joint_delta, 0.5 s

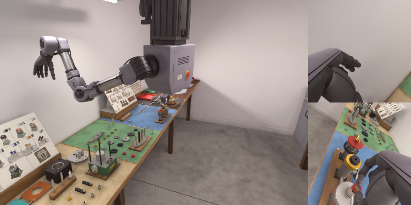R joints 20 45 53 78 -96 -111, 383 -554 940, 0 1 -100, 10 99 1, 6, tips 15 30 108, 22 59 110, 5 44 66, -12 41 60, -27 38 54. L joints 56 27 95 27 -114 3, 593 425 1370, 0 0 -100, -100 0 0, 96, tips 15 12 123, 26 -105 124, 5 -106 125, -16 -106 122, -40 -102 103. Torso joints 789. Base. Camera -585 944 1618, 56 -75 -35, -80 -60 0

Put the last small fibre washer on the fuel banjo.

R514489471483504482494t501504499i500496498m500500501r500500500l500500500 B500500500
